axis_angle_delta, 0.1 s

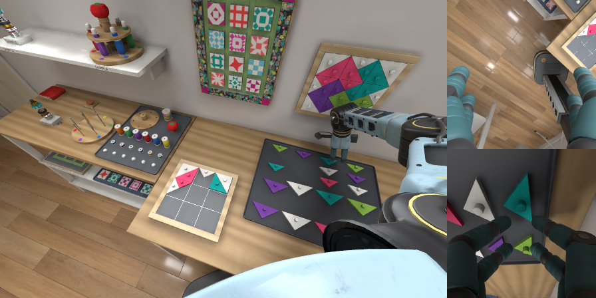R 365 -648 57, -25 -24 -94, 70 -71 0, 22, tips 18 -19 131, 19 19 131, -19 19 131, -19 -19 131. L 472 390 553, 0 0 -100, 0 -100 0, 112, tips 19 66 131, 19 -66 131, -19 -66 131, -19 66 131. Base. Head -21 52. Camera 124 -28 685, 57 -22 -79, -36 -93 0

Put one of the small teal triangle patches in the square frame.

right position: 0.0 0.1 0.0; rotation: -0.66 -0.58 0.47 0.1; gripper: 2.2; thumb: 0.0 0.0 0.0; index: 0.0 0.0 0.0; middle: 0.0 -0.1 0.0; ring: 0.0 0.1 0.0
left position: 0.0 0.0 0.0; rotation: -0.51 -0.85 0.07 0.1
base: 0.0 0.0 0.0
